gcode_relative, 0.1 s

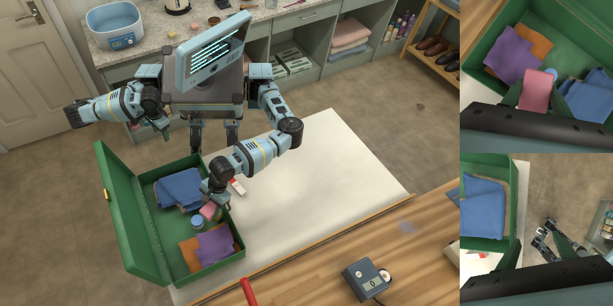R 305 -177 204, 1 0 -100, -69 -73 0, 64. L 633 50 157, 27 -25 -93, -66 -75 0, 53. Base. Camera 1145 171 1240, -58 -4 -81, -3 100 -3

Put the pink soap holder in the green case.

T2 G91 G1 X3.8 Y-18.7 Z-3.1 A0.1 B-0.2 C-3.5 S47.7
